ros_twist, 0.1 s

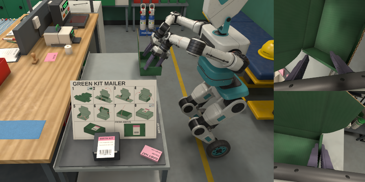R 513 -260 850, 55 -6 -83, -8 -100 2, 9. L 515 -35 854, 52 7 -85, -80 -30 -52, 77. Base. Camera 806 1208 1691, -12 -77 -63, -99 16 0

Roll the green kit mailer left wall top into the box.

right_twist: {linear: {x: -0.008, y: -0.007, z: 0.010}, angular: {x: 0.12, y: -0.02, z: 0.00}}
right_gripper: {position: 0.000}
left_twist: {linear: {x: -0.028, y: -0.007, z: 0.141}, angular: {x: -0.69, y: 0.07, z: 0.86}}
left_gripper: {position: 0.074}
cmd_vel: {linear: {x: 0.000, y: 0.000}, angular: {z: 0.00}}
